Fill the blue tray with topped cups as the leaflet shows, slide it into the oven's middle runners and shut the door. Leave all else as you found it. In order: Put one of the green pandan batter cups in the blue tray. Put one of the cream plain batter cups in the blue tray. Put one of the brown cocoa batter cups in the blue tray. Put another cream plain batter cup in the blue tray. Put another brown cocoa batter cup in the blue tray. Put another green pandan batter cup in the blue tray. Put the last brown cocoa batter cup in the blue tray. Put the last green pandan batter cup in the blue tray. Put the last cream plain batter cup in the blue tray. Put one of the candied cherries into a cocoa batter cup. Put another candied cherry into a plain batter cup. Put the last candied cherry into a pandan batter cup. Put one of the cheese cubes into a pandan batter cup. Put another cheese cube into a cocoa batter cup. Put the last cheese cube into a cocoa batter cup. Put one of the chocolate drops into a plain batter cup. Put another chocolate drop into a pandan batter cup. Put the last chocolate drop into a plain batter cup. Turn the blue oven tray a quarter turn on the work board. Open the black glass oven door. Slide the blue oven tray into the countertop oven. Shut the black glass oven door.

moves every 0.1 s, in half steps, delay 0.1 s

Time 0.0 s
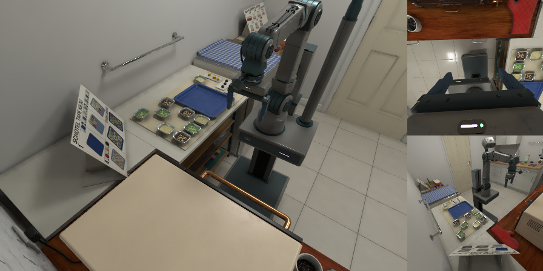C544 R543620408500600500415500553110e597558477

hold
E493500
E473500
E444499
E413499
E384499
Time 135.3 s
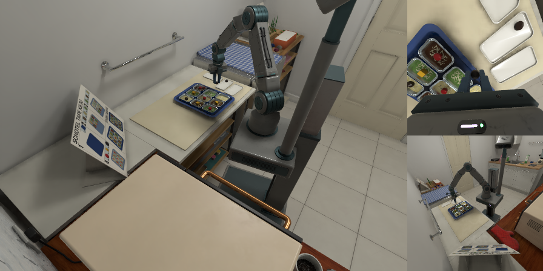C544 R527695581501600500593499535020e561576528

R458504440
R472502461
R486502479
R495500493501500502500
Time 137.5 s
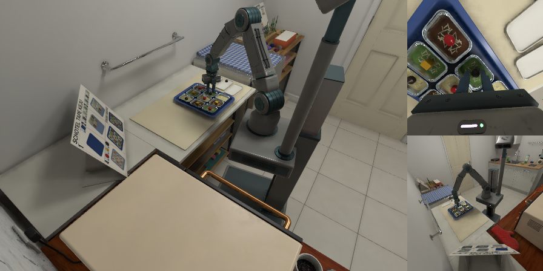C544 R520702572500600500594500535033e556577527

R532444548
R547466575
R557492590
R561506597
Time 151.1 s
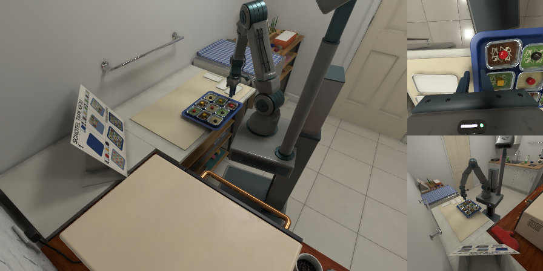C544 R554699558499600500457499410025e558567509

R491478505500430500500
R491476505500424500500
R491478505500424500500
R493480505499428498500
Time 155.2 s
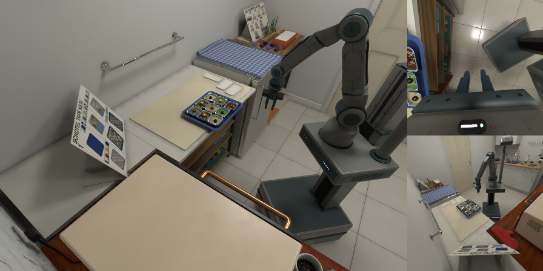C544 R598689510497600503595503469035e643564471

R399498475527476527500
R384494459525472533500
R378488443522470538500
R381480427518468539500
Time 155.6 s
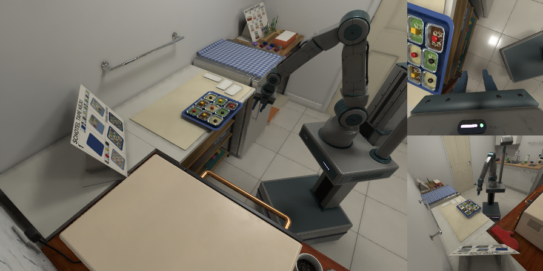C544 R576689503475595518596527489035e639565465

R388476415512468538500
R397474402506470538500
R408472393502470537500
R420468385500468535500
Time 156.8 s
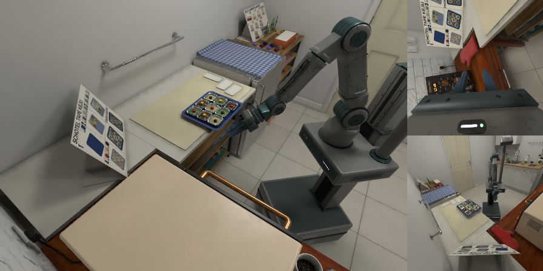C544 R535668428418551474542585532035e632568456

R521460363479466520500
R531458364478466517500
R539460365478466517500
R549460370476464515500
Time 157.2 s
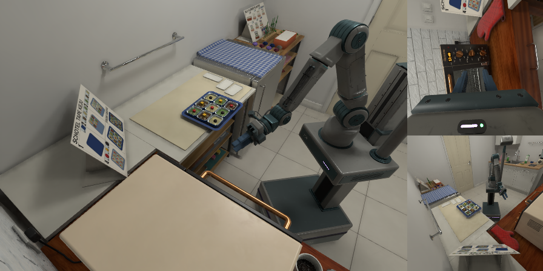C544 R540659398422533447522594526035e630569454

R557460378475464511500e490508483
R560462393477468509500
R556470408480472508500
R542478434484478507500
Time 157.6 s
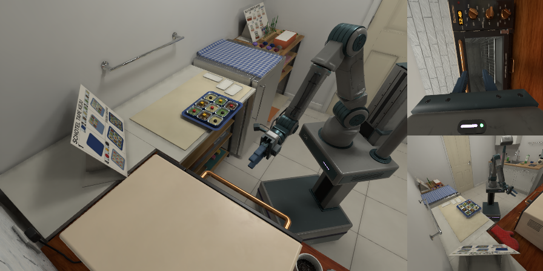C544 R552651373435516426509599514035e628570450

R526484457491484504500
R513490478495492503500
hold
hold
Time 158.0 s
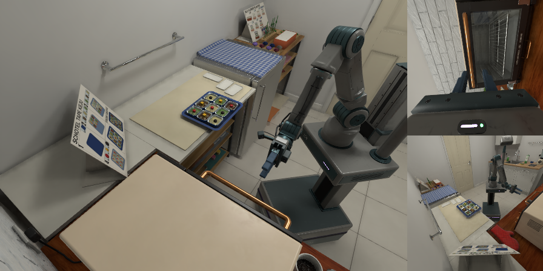C544 R558648365442510419506600508035e627571449

hold
R500500500
hold
R494498492
R481496477
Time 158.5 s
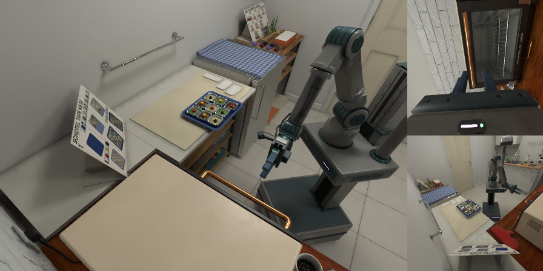C544 R557648365442510419505600508035e626572449

R469494458
R458490443
R454490440
R459494447500502498500
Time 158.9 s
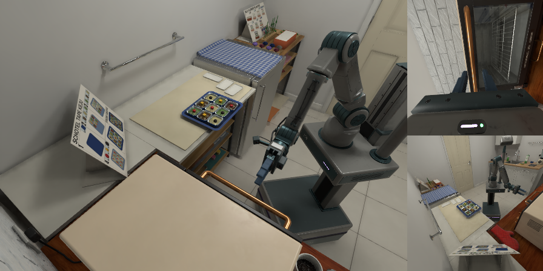C544 R549646354442510419506600508035e621576445

R466500453
R469502456
R472504463
R478504470
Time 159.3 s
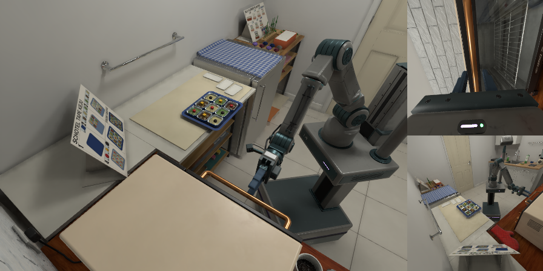C544 R542647344442510420507599508035e616580441

R486502480
hold
hold
R500500500500500500478
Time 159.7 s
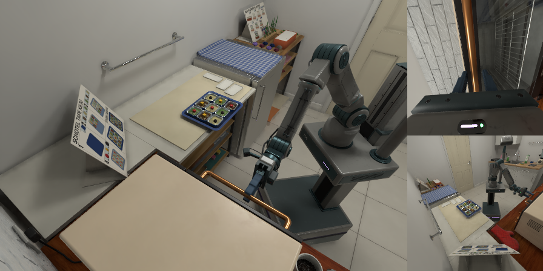C544 R540647342441510420506599508035e615582439

R500500500
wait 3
R500502500500500500496
hold
hold
R507506512
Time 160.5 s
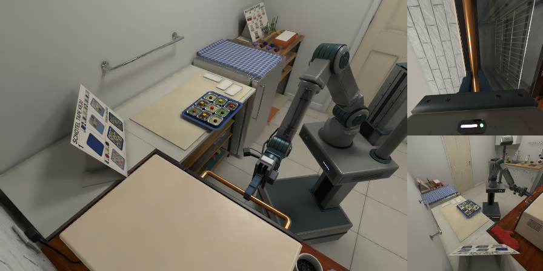C544 R540647342441510420506600508016e615582439

R517510524
R526516537
R532522546
R542534559
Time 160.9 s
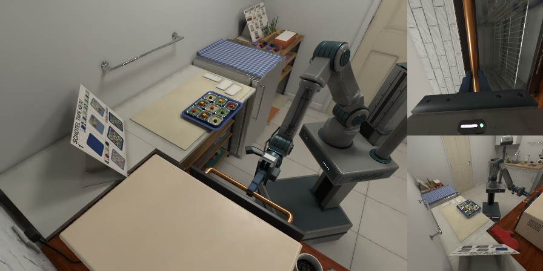C544 R545649348441509419505600507016e616580442

R552546569
R553558572
R550566567e493504513
R545574562
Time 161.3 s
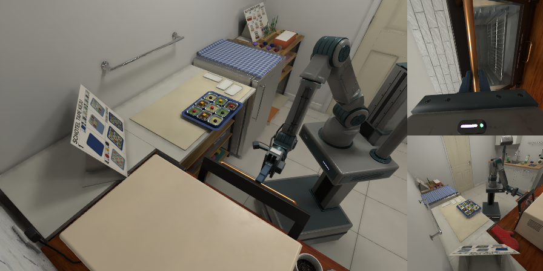C544 R555659363441508420505600507016e616579446

R542580557
R537588552
R533594545503498497507
R528598537503498497505
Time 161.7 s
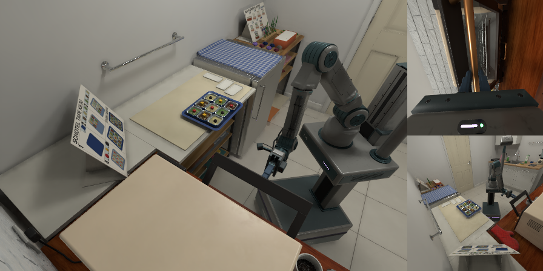C544 R564676375441509420505600507016e606588449

R524602530
R517602522e434592491
R513606515
R508600508502500499507
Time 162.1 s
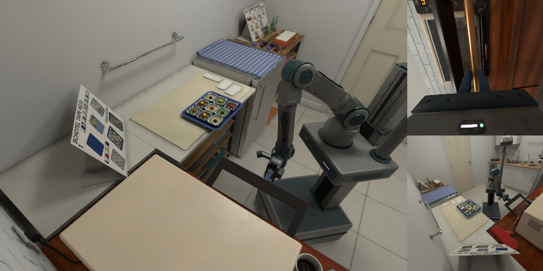C544 R568700381441509419506600508016e592607448

R505590503502500499506
R502570500
R502550499
R502538499
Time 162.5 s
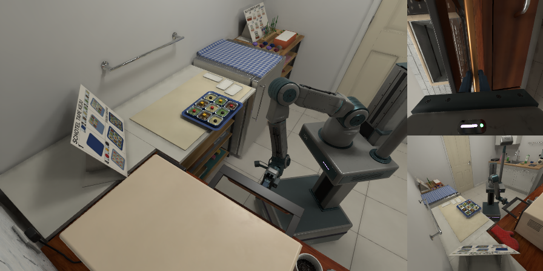C544 R568713381441510420506600508016e586623446

R502530499e494526488
R502518499
R502508500502498499519
hold
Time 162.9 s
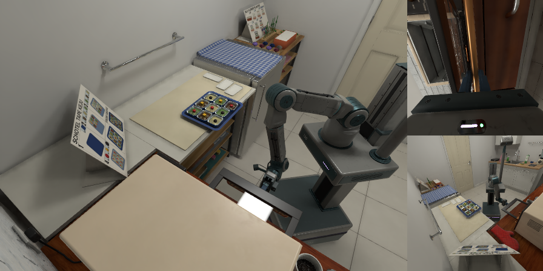C544 R567717381441510420506600508018e585627445

hold
R500498500500500500500
R500498500
hold
hold
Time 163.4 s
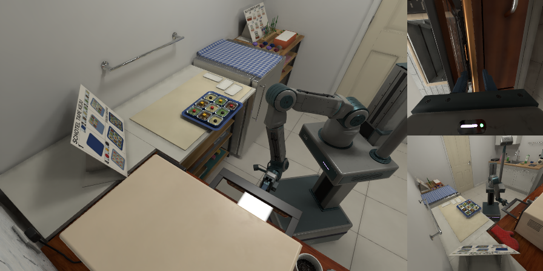C544 R568717381442510419506599508035e585627445

R515496522
R532494546
R546488566
R552478569
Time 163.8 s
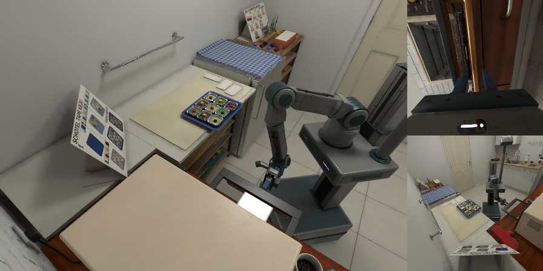C544 R574716389442511419506599508035e584626450

R542448559e511454531
R522422548500502500500e527418527
R480430553508514502500e537408525
R441458569516530502500
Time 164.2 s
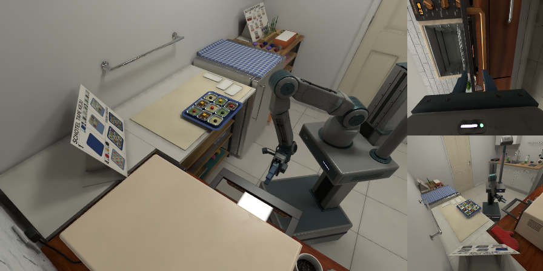C544 R577703402438512422506599511035e589612456

R417482585522540501500
R409496600523546499500
R412500615520548494500
R420500623518550492500e527458516
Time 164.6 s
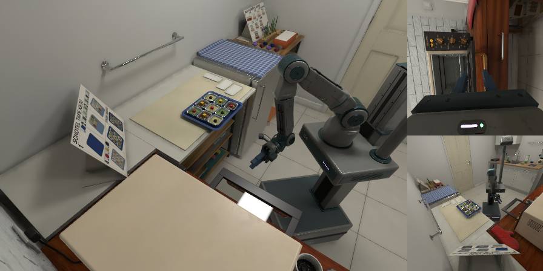C544 R559701422418524448513596523035e596601462

R433496628517550490500e530456513
R445494633513550487500e533458516
R457492640507552485500e537458519
R471490641504552484500e537460519
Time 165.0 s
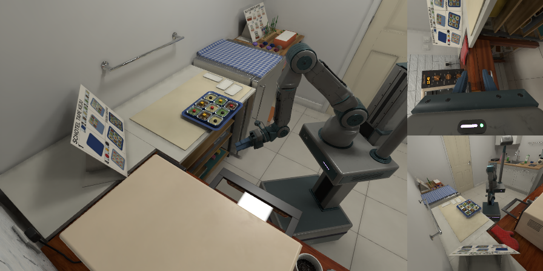C544 R546700455408537488534591523035e603592466

R486488642502552482500
R496488643498554481500
R510486642492556482500
R521482638488558481500
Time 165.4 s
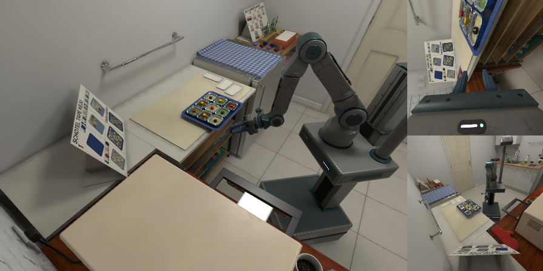C544 R546697481414548518549587506035e612583470

R533482625484554482500
R537482605481548485500
R534484582481540492500
R527486560483532494500
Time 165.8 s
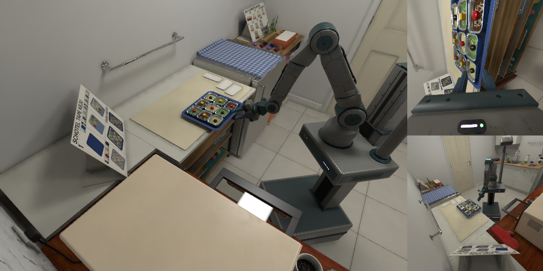C544 R553693506431561539555579473035e622576474

R520492539489522495500
R515494524493514496500
R507496512497508497500
hold
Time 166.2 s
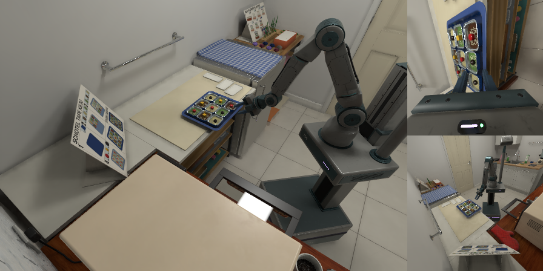C544 R556692510436565542554576464035e625573474

hold
R500512500506500508500
R502522499512500517500
R503530495517500524500
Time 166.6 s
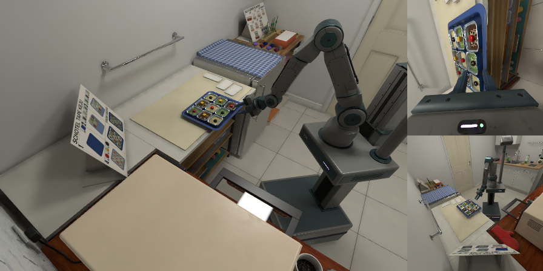C544 R556695510433559545549581467035e621577475

R506534493520500529500
R506536491521500532500
R506538491523500534500
R506536491523500534500
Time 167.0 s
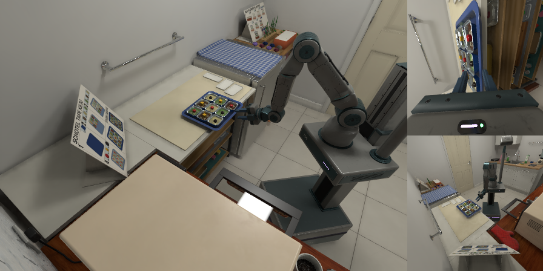C544 R557702509423535553529594480035e603594478

R506534493523500532500
R503526495521500532500
R498520500518500529500
R481518512515500522500e467574499
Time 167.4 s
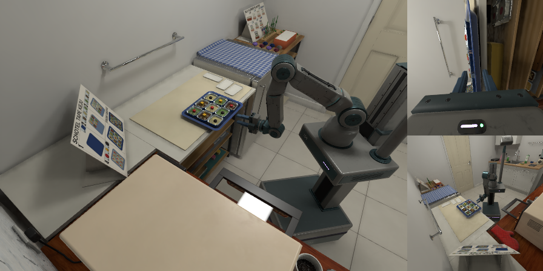C544 R558708508418509556507600495035e590616478

R464516524511500515500e480552497
R459510527506500508500e491526502
R461502526
R466500523
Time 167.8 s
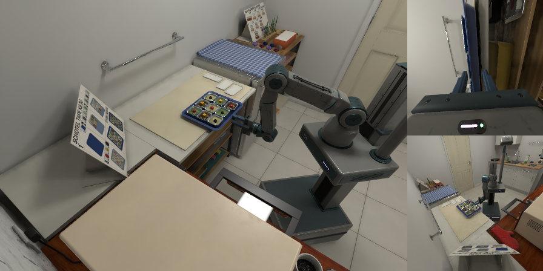C544 R550710513418500557500600500035e587623479

R473500520
R485500513
R495498505500500500500
hold
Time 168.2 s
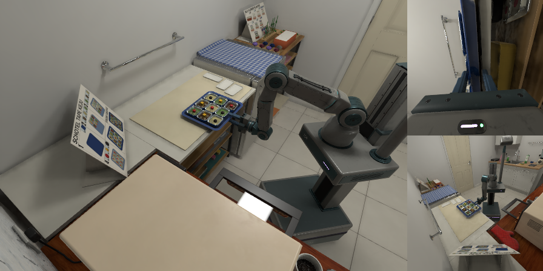C544 R546710516418500557500600500035e588623479

R500500498500500500465
hold
hold
hold
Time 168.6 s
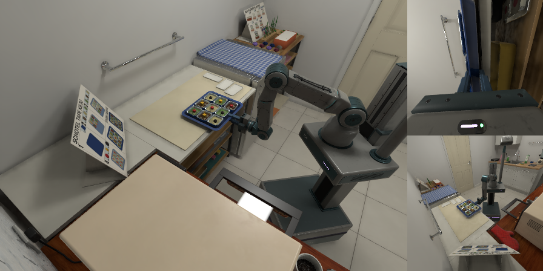C544 R546710516418501557501600499021e588622480

hold
hold
R500476500503500503500
R500454500
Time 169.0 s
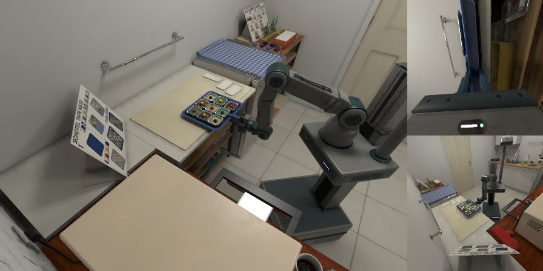C544 R546710516418502557502600498021e588621479

R500440500
R500446502507500512500
R498466501
hold
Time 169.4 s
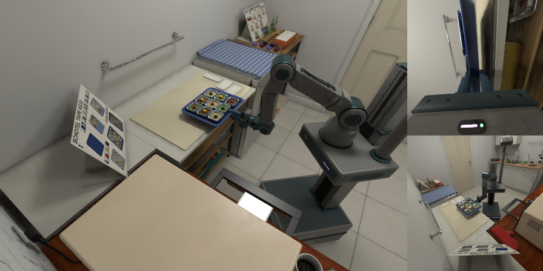C544 R546701516418503557502600499021e592612478

R500490500
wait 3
R502492500
hold
hold
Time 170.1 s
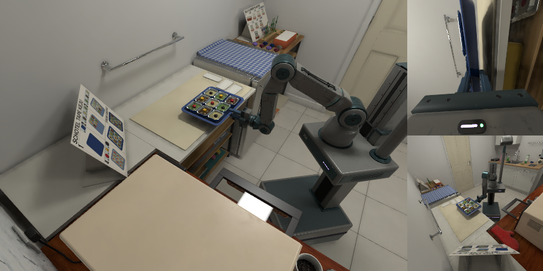C544 R546700516418502557502600499021e592611478

hold
R494484474504490507500
R490474444504480507500
R485466414504470509500
R486464402504466509500
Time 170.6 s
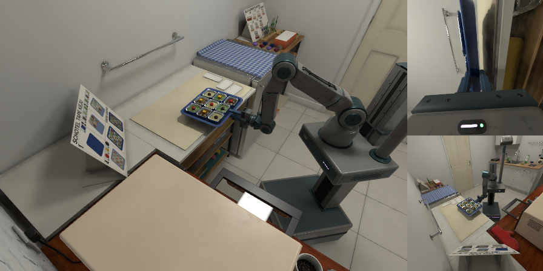C544 R545698508412503548503600499021e593608475

R486462392504464509500
R491458389504464509500
R497456388502464509500
R503456388502464509500e510478455
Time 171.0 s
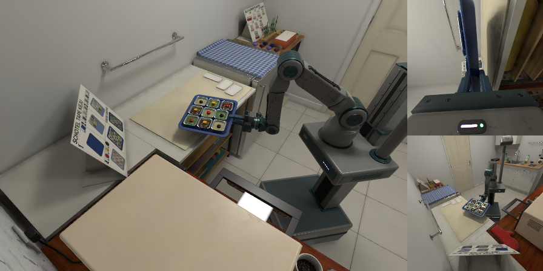C544 R542691485402503521503600500021e596601467

R507454389502464509500e513478454
R510456385500464510500e515478460
R518462387498464510500e514484466
R522468386498464510500e508490465
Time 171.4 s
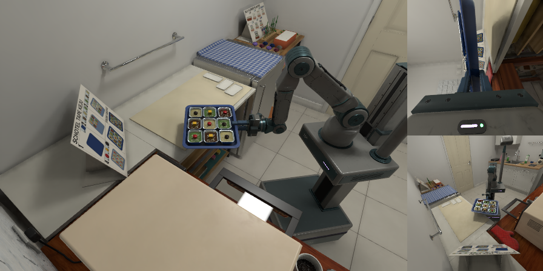C544 R545683460400503492503600500021e601593458

R526476387498464510500e502498466
R531484390498464508500e500506465
R537490392498464508500
R541490393496464507500
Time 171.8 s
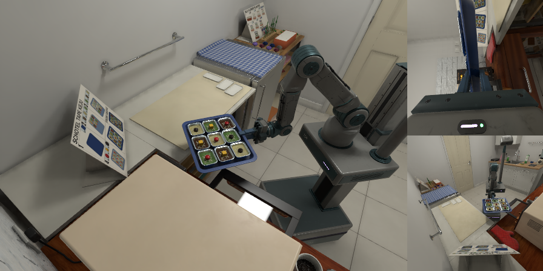C544 R551680436407503464503600501021e603591450

R544492391496464507500
R547494394496464507500e495518460
R551494393494464509500e494520455
R553494393492464506500e497518458
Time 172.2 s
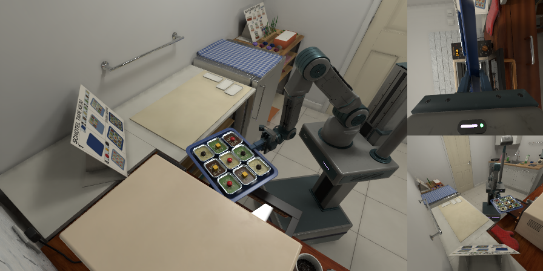C544 R563680410423503437502600502021e605591442

R551492403494466507500
R548492417494470507500
R537492437494478507500
R524494456492486506500
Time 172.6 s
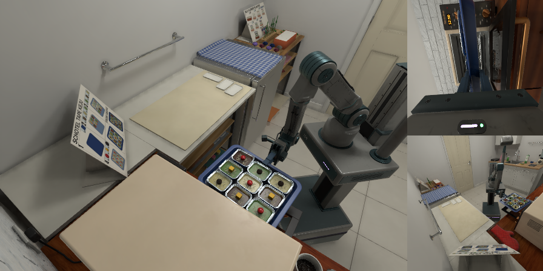C544 R572680393438503422501600503021e607590436

R511492480492494506500
hold
R500492502
R502492500490500508500
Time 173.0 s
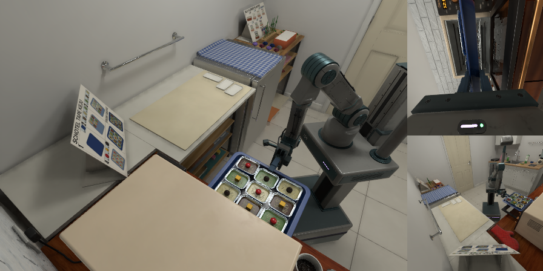C544 R574680389441503419501600503021e607590435

R500494500488500507500
R500494500488500507500
hold
hold
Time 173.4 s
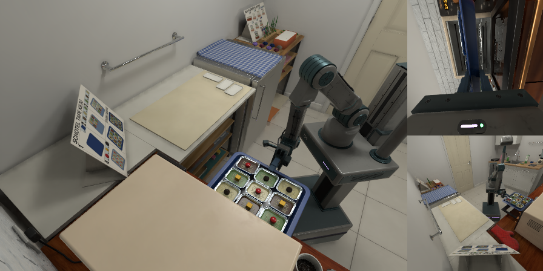C544 R574680389441500419499600500021e605592435

hold
hold
R500492500
R500490500490500506500
hold
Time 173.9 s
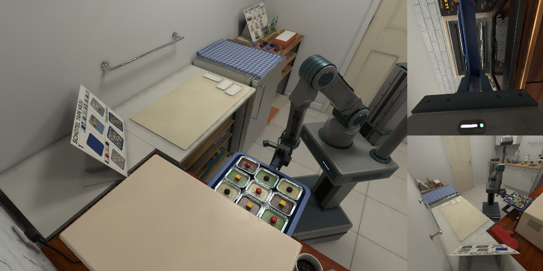C544 R574680389441499419499600499021e605592435

R500492500492500506500
hold
hold
R486494489
